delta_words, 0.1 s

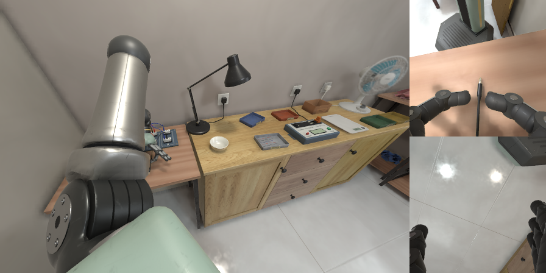R 481 557 -187, 0 100 0, -71 0 71, 126, tips 0 -75 145, 23 74 147, 0 74 147, -23 74 147. L -275 510 439, 13 76 -63, -99 14 -3, 16, tips 0 18 129, 23 -103 129, 0 -16 131, -23 -101 131. Base. Head 45 38. Camera 551, 0 62 79, 100 0 0

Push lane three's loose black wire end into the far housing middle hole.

R right 0 tipaway 0 L right 1 down 4 near 2 tipaway 0 open 1t500500500i500500500m500499500r500498498 B500500500
